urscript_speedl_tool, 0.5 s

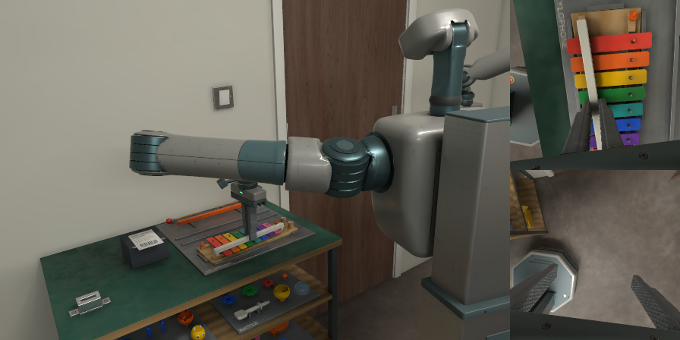R 689 389 1338, 0 100 0, 97 0 26, 128. L -47 571 1140, -1 100 0, -60 -1 80, 13. Base. Camera 1421, -2 30 95, 100 6 0

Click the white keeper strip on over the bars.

speedl(in_tool([0.000, 0.001, 0.000, 0.00, 0.00, 0.00]), a=5) # right
rq_move(0) # right
speedl(in_tool([0.001, 0.001, 0.011, 0.00, 0.00, 0.00]), a=5) # left
rq_move(255) # left
set_base([0.000, 0.000, 0.002])
